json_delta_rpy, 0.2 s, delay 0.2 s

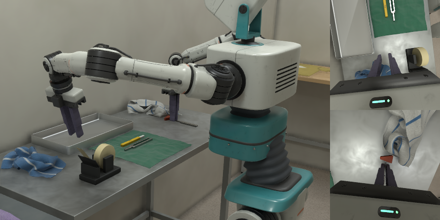R 532 -309 835, 0 0 -100, -6 -100 0, 7. L 534 292 928, 0 -31 -95, -100 -1 0, 26. Base. Camera -536 1354 1446, 53 -80 -28, -82 -57 3

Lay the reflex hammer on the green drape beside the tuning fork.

{"right": {"position": {"x": -1.9, "y": 0.7, "z": 6.9}, "grip": 0.00}}
